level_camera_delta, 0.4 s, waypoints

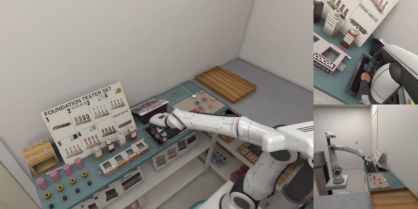R 9 917 779, 2 100 7, -60 -5 80, 14, tips 24 41 155, 25 90 156, 9 64 89, -15 61 80, -31 60 72. Base. Camera 930, 0 66 75, 100 0 0

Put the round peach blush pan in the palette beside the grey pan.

R500500500500500500501t500498500i500501500m500499500r500501500l501500500 B500500500
